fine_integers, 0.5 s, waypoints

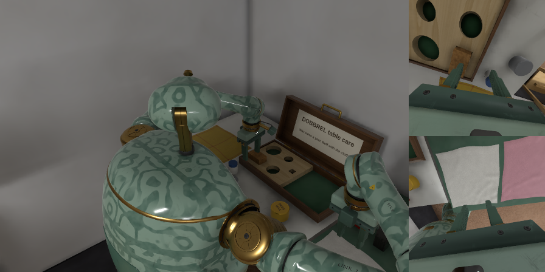R 314 -323 214, 0 -1 -100, 0 -100 1, 40. L 509 205 87, 0 1 -100, -100 -6 0, 60. Base. Camera -289 -575 923, 49 67 -56, 77 -63 -7
31390,-32293,21382,31359,-66,3,3996,50892,20519,8726,-22834,21519,98,5988,0,0,0

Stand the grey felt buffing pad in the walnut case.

31396,-32303,21383,31357,-69,10,3996,40429,18601,8578,-26227,17256,249,7231,9,3,0
